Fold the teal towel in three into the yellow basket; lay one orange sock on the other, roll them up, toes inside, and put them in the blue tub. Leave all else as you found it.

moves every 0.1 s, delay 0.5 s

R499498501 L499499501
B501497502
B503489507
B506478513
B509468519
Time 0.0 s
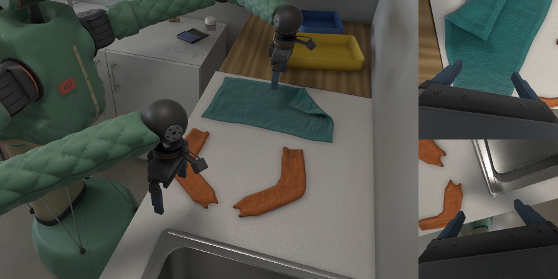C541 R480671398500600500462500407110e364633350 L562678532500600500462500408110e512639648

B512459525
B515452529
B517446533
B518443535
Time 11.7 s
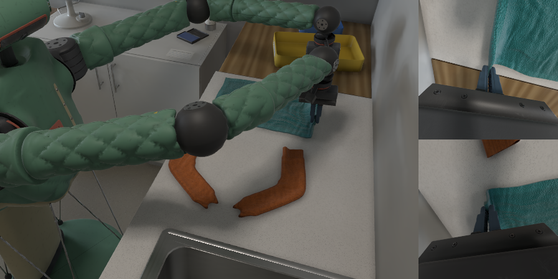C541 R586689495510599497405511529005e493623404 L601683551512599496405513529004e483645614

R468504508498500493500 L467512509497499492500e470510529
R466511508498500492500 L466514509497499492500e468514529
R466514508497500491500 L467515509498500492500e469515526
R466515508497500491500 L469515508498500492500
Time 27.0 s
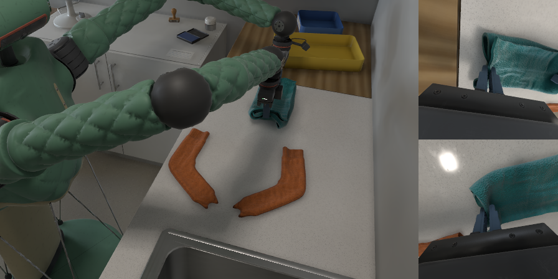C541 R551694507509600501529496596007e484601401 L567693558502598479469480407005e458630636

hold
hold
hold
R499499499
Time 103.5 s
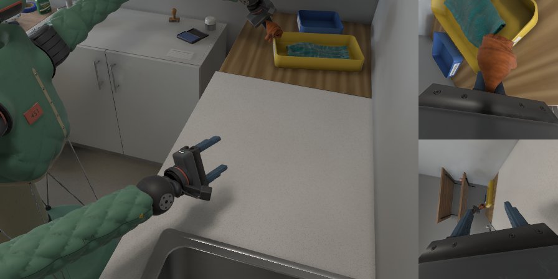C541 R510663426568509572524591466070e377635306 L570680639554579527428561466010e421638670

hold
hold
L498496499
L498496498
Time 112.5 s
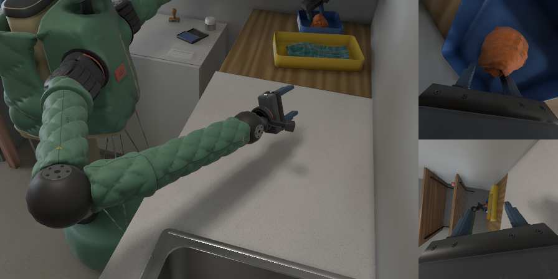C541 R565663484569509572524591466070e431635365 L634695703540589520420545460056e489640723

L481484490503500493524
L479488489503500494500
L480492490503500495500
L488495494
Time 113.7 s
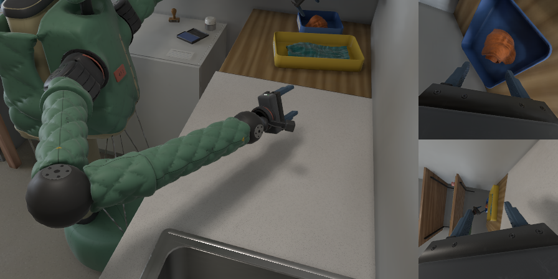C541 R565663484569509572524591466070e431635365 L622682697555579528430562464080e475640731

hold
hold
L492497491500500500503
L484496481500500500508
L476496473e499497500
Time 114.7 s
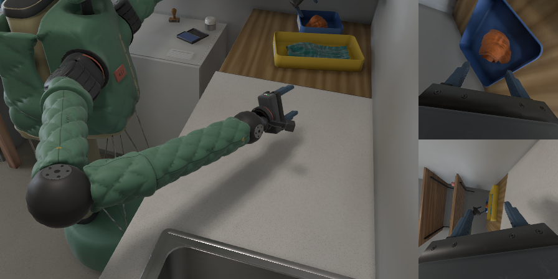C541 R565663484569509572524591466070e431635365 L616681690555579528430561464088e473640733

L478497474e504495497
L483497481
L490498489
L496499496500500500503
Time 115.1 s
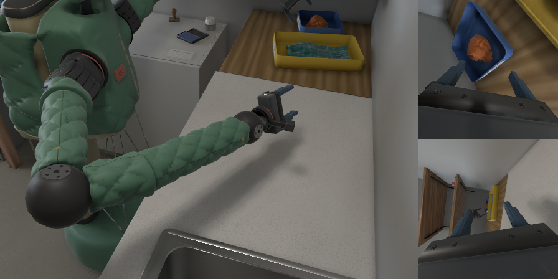C541 R565663484569509572524591466070e431635365 L606680678555579528430562464097e470641734

L499499499
hold
hold
hold
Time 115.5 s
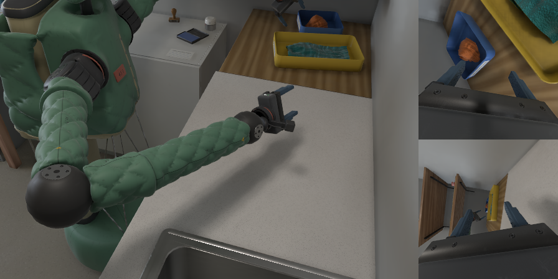C541 R565663484569509572524591466070e431635366 L597680668555579528430562464097e469640734

hold
L499498500
hold
L500498500
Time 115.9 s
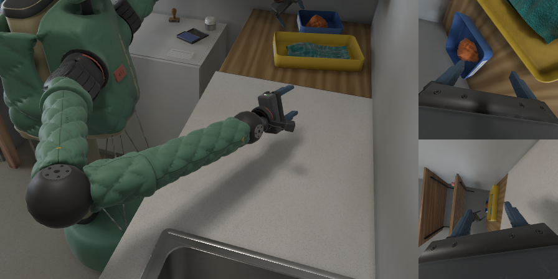C541 R565663484569509572524591466070e431635365 L597680668555579528430562464100e470640734

hold
L500499500
hold
L499498500
hold
Le507503497
Le507508498
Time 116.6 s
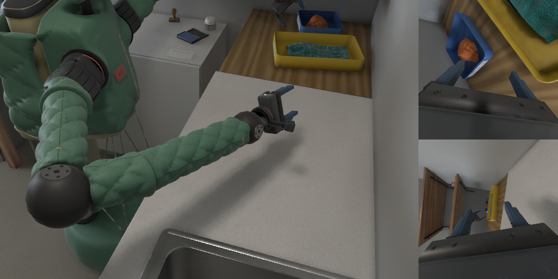C541 R565663484569509572524591466070e431635365 L598680668555579528430562464100e470640734

Le508512498
Le508513498
hold
L499498499500500500500e507510498
Le509513497
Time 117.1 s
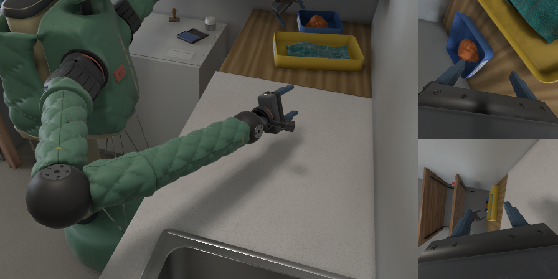C541 R565663484569509572524591466070e431635365 L598680668555579528430562464100e470641734

Le507512498
L499499500e506510498
Le506510498
Le508513497
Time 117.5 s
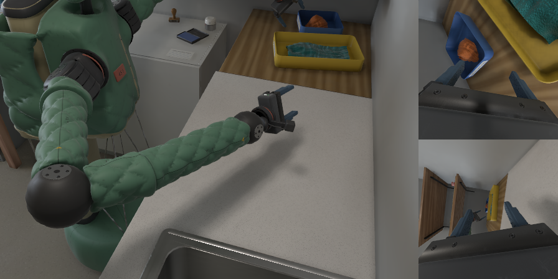C541 R565663484569509572524591466070e431635365 L598680668555579528430562464100e471646735

hold
Le506511498
hold
hold
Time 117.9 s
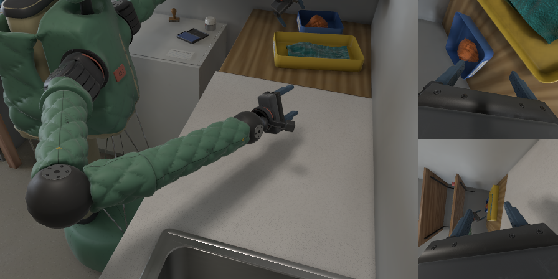C541 R565663484569509572524591466070e431635365 L598680668555579528430562464100e472651735

hold
L498498490501506504469
L497498481502513507460
L497499475502515508460
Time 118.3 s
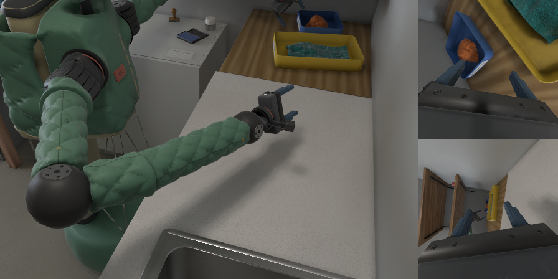C541 R565663484569509572524591466070e431635365 L598680668555579528430562464100e472655735

L497501472502514508471
L497502464502513508500
L496504458502514508500
L496505456502514508500
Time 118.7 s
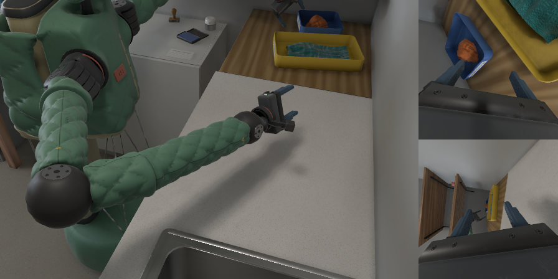C541 R565663484569509572524591466070e431635365 L597680664553581524424558472084e474655734

L496504455502514508500
L496503456502514508500
L495504459502513508500e530497478
L496503467502510506500e524497482
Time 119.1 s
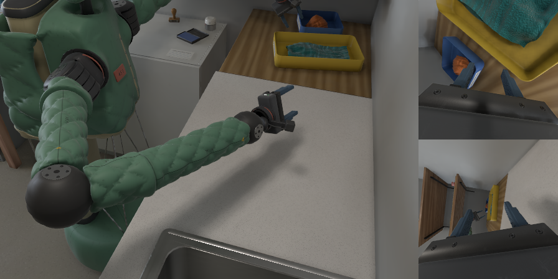C541 R565663484569509572524591466070e431635365 L596681652548586517414550488055e482654729

L497502476501508504500e519496484
L498500487e512499490
L498498497500501501500
hold
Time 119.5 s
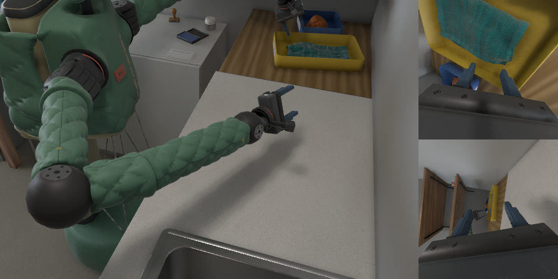C541 R565663484569509572524591466070e431635365 L595684631539592510408538511055e493653722

hold
L499499500
hold
L498504500498500502500
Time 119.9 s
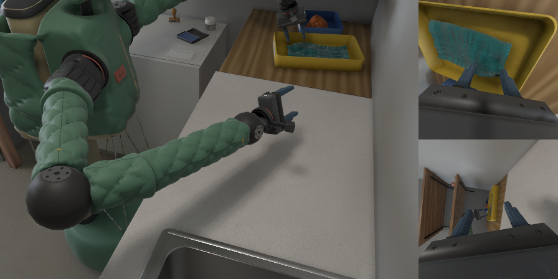C541 R565663484569509572524591466070e431635365 L594685624536593509408534518055e497652718

L497513499496499505500
L496521499494497508500
L496524499492497509500
L496522500493498508500
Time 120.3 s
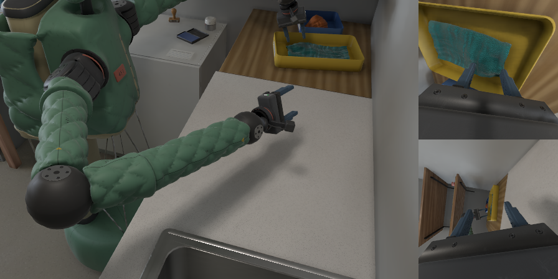C541 R565663484569509572524591466070e431635365 L594685624535593509407534518055e497652718

L497515500496499505500
L497511500498499503500
L498508500
L499507500500500501500
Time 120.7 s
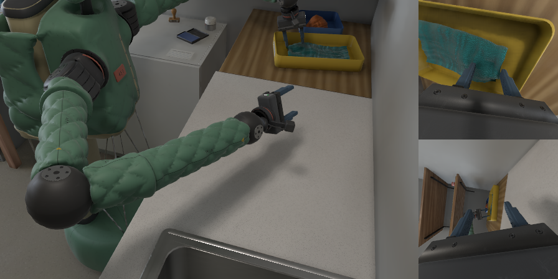C541 R565663484569509572524591466070e431635365 L593695624524597501404524512055e497655719

L499508500500500501500
L499508500
L499508500
L499505500
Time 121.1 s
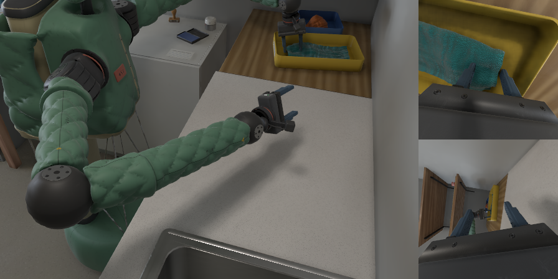C541 R565663484569509572524591466070e431635365 L592699624521598498403521510055e497658719

L499503501500500501500
hold
hold
hold
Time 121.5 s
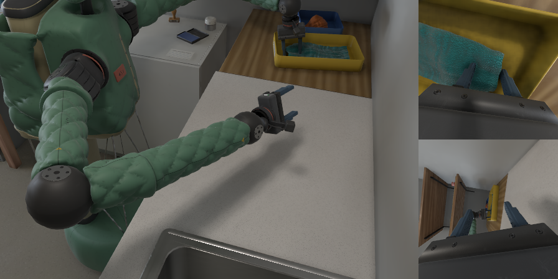C541 R565663484569509572524591466070e431635365 L592703624520598498402520510055e497659719

L500501500500500499494
L502501500500500498488e504500497
L502502500500500498500e503498497
L502502500500500498492e503501498
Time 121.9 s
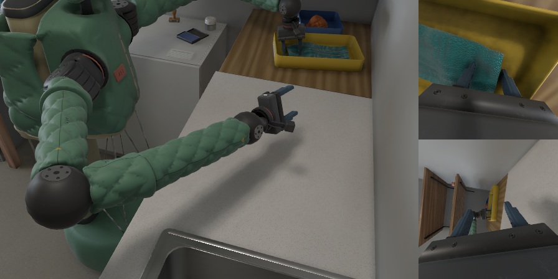C541 R565663484569509572524591466070e431635365 L592704624519598498402519510055e497659719

L502502500500500498500e504504497
L504501500500500497490
L503501500499500497490
L502501500499500497490
L503501501
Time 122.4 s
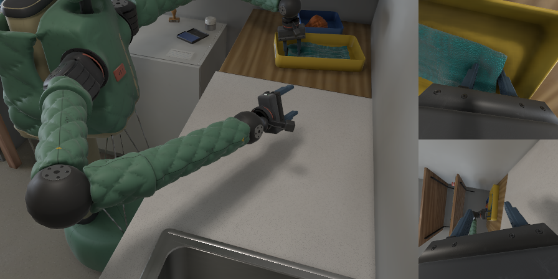C541 R565663484569509572524591466070e431635365 L593704624521598498403521510035e497659719

L502501501500500500492
L503501500501500502500
L502501500501500503494
L502501500500500503494
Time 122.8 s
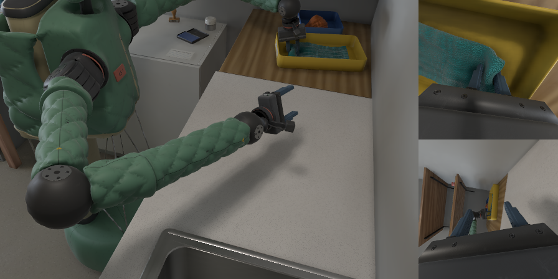C541 R565663484569509572524591466070e431635365 L595704623524597498404525510017e497659719

L502501500500500503495
L501502500500500502495
L500502500500500501495
hold
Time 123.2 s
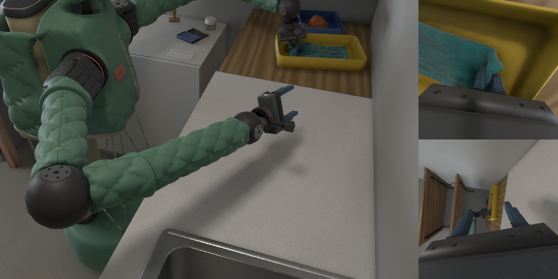C541 R565663484569509572524591466070e431635365 L596704624524597498403524510010e498659718

hold
hold
hold
L500493500505501497500
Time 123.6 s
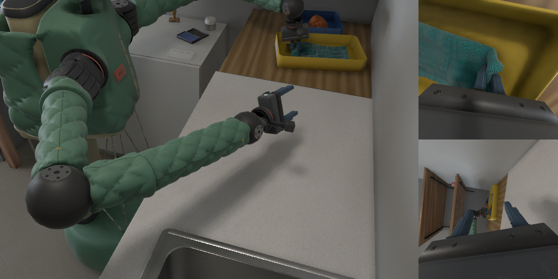C541 R565663484569509572524591466070e431635365 L597703623521598498403521510009e499659717

L502485500510501493500
L503479500513501490500
L502476500513501490500
L503474500513502490500
L505475501514503490500e510486490
L508476502514503490500
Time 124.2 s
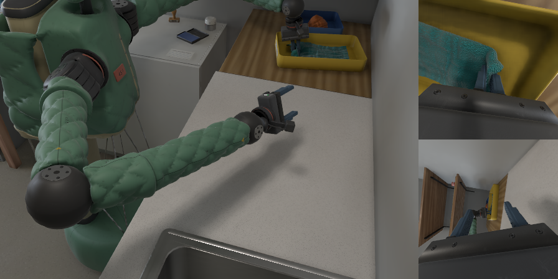C541 R565663484569509572524591466070e431635365 L598701623526596505404525512009e500657716

L509476503514503490500
L510476503514504490500
L510477503514504490500
L510479503513503491500
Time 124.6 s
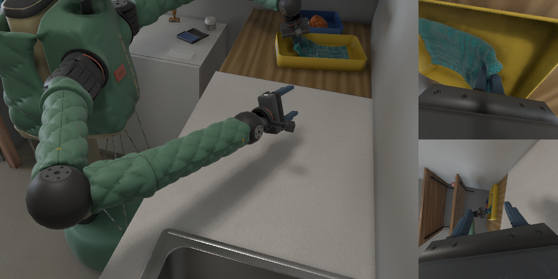C541 R565663484569509572524591466070e431635365 L599691623540589522409535521008e503652713

L508482503511503492500
L505488502506502495500
hold
hold
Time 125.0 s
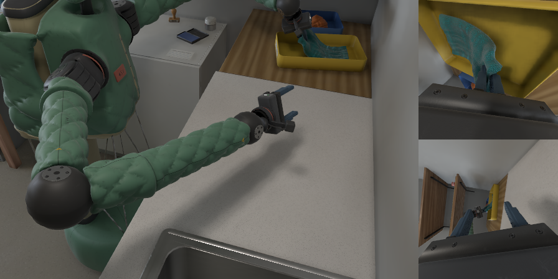C541 R565663484569509572524591466070e431635365 L603683624551578535415542532008e506647710

hold
L499499501501501499500
hold
L497500501500500500500
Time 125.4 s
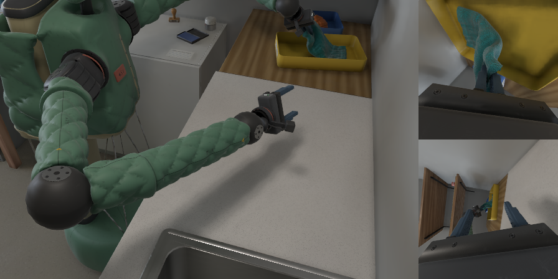C541 R565663484569509572524591466070e431635365 L607677625559569542419544539008e507645709

L491507501497498503500
L485515502495497506500
L481520503493496508500e498507503
L480522502492495509500e498507503
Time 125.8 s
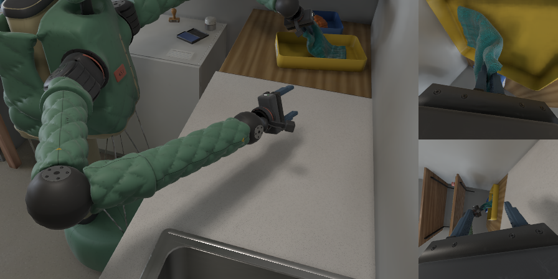C541 R565663484569509572524591466070e431635365 L607677625559568543420544540008e507646709

L483521501492495510500
L486520500492495511500
L489520498491495512500
L492519497490495513500
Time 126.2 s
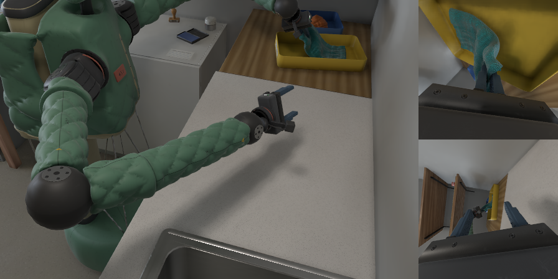C541 R565663484569509572524591466070e431635365 L600684626550577540414540532008e505648711

L495516497491495513500
L496514497491496512500
L496513497491497512500
L497512498491497511500
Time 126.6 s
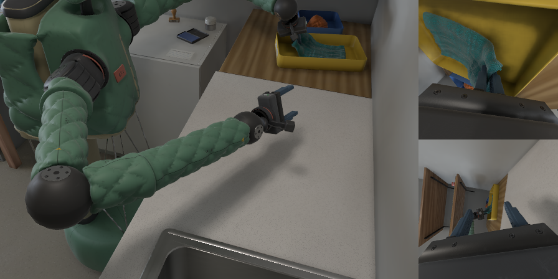C541 R565663484569509572524591466070e431635365 L596693626537587534408530523008e504651712

L498507499494498507500
hold
hold
hold
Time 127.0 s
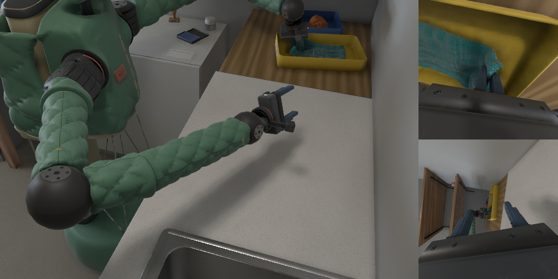C541 R565663484569509572524591466070e431635365 L594700624517596522402514514008e505655711

L498499500500499501509
L497499500500500501510
L496499501500500500506
L495499501500500500509
L496498501
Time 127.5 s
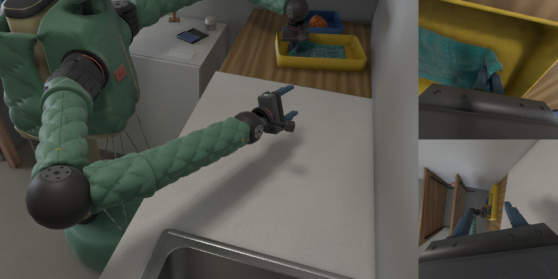C541 R565663484569509572524591466070e430635365 L594701624513597518401511512008e506656711

L496498501500500500512
L496498501
L496498500500500500507
L497498500
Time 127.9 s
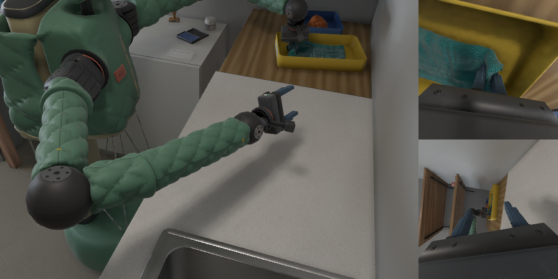C541 R565663484569509572524591466070e431635365 L593702624513597518401511512016e505656711

L497498501500500500503
L497496501500500499500e502498498
L497491500500500498500e501496499
L498483500500501495500e500495500
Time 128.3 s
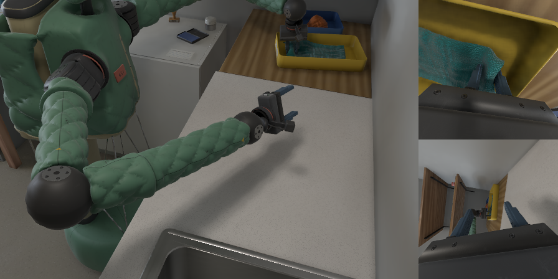C541 R565663484569509572524591466070e430635365 L591701624513597519401510512035e505656712

L499476501501502492500e499494500
L500474504502502490500e496493503
L500476507502502489513
L501475513501503487500
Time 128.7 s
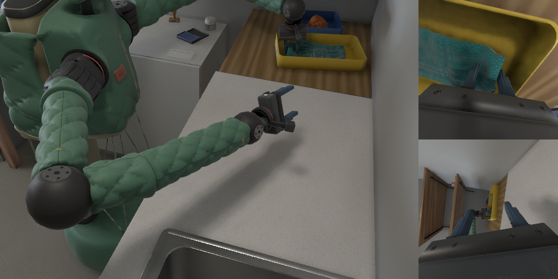C541 R565663484569509572524591466070e431635365 L591700624514597519401512512038e504655713

L501478518501504485522
L501480520502504485500
L501484516502503488500
L501490510501502493500
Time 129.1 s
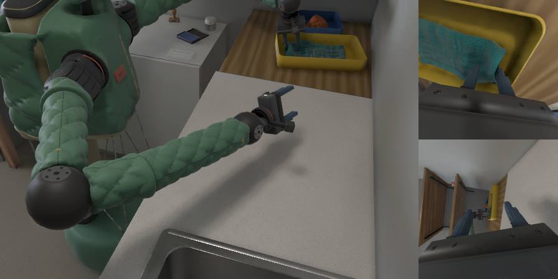C541 R565663484569509572524591466070e431635365 L591690625528594520404525516038e500652715

hold
hold
hold
hold
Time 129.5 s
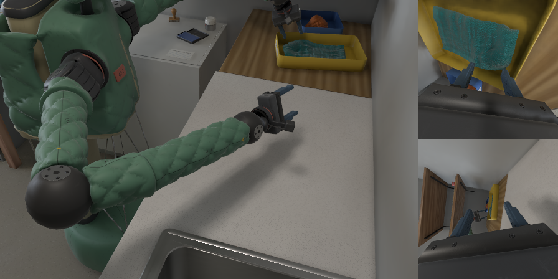C541 R565663484569509572524591466070e431635365 L592682633548585520413544522060e492652723

hold
L498498500
hold
hold
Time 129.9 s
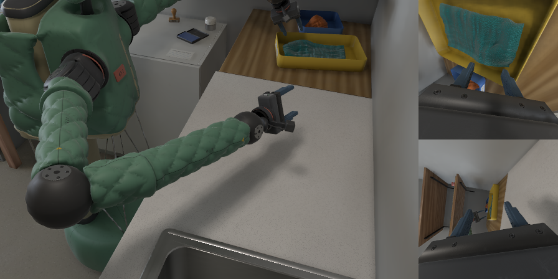C541 R565663484569509572524591466070e431635365 L592681634549585520413545522060e490652723

L499500503493499500500
L500501506486498501500
L500502509481497502500
L500501509479497502500
L500501509478497502500e481508512
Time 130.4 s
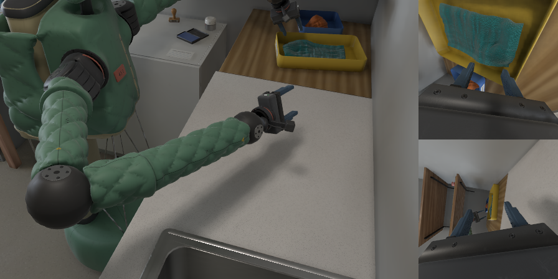C541 R565663484569509572524591466070e431635365 L592681633549585519413545522060e490652723

L501500508478497502500e482507511
L501499508479497502500e484507509
L501500508479497502500e482507510
L500500508479497502500
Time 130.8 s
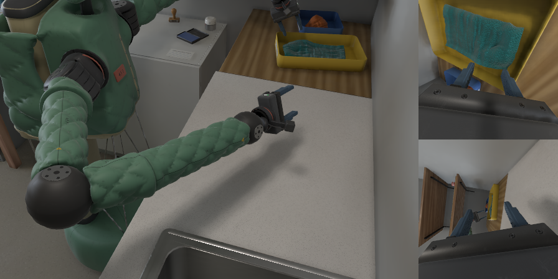C541 R565663484569509572524591466070e431635365 L592682637546589500412546507060e483655729

L501498508478497502500
L501498508478497502500
L501498508479497502500
L500498507482498502500
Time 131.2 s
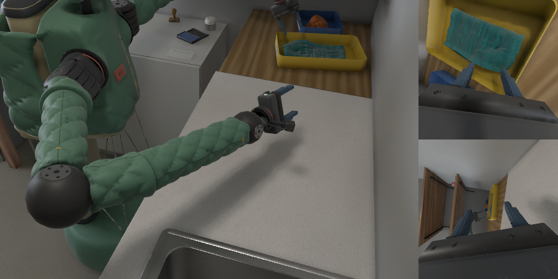C541 R565663484569509572524591466070e431635365 L593683640544585471410542487060e473658734

L500498506485498501500
L500498503491499500500
hold
hold
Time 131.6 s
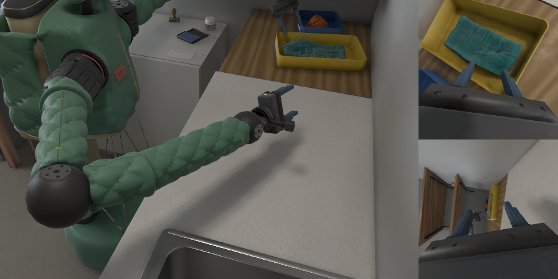C541 R565663484569509572524591466070e431635365 L594683644543575450410533472060e465661738

hold
hold
hold
L498498498
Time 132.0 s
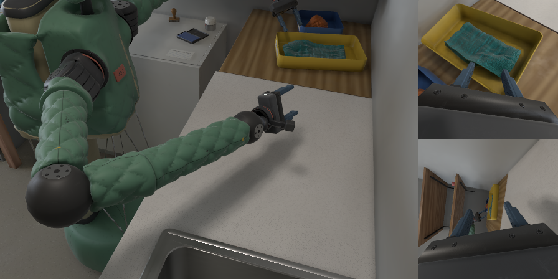C541 R565663484569509572524591466070e431635365 L594683646543568440410528467060e461662740

hold
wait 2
L499498496 B501501501
L500498490500501500500 B502502505
L502499482500502500500 B503503509
